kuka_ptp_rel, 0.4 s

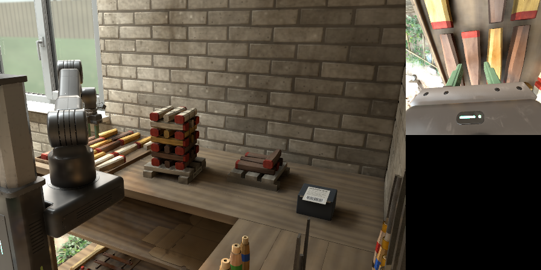R joints -46 79 29 0 72 45, 625 488 72, 0 0 -100, 2 -100 0, 47. Torso joints 517. Base. Camera -689 -893 625, 84 45 -29, 48 -88 1

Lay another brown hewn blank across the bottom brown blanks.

PTP_REL {A1 -0.03, A2 3.08, A3 -0.74, A4 0.00, A5 -2.34, A6 0.03}
